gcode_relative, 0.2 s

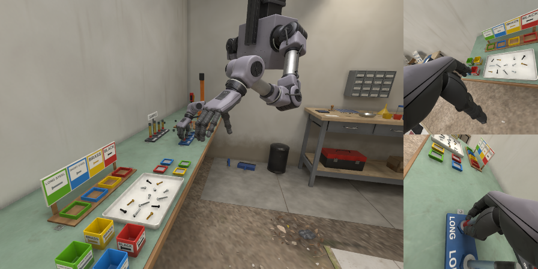R 411 -242 33, 2 3 -100, 94 34 3, 12, tips 15 33 124, 22 61 126, 5 59 125, -12 42 57, -28 40 52. L 593 425 283, 0 0 -100, -100 0 0, 96, tips 15 12 123, 26 -105 124, 5 -106 125, -16 -106 122, -40 -102 103. Base. Camera 907 911 464, -46 -83 -31, -88 48 2

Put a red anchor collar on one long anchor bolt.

T1 G91 G1 X0.5 Y-0.1 Z-1.1 A0.0 B0.0 C0.0 S0.0
T1 M100 (thumb) -1.0 -4.1 1.3
T1 M100 (index) 0.0 1.8 0.0
T1 M100 (ring) -0.1 -0.1 1.1
